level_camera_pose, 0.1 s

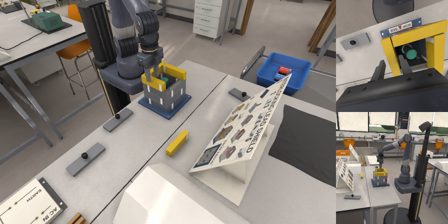R -81 460 665, -1 100 1, 61 0 79, 40. Base. Camera 644, -2 72 70, 100 3 0
R480615416499600501561500579040 B500500500

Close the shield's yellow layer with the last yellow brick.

R478611411499600500552500585040
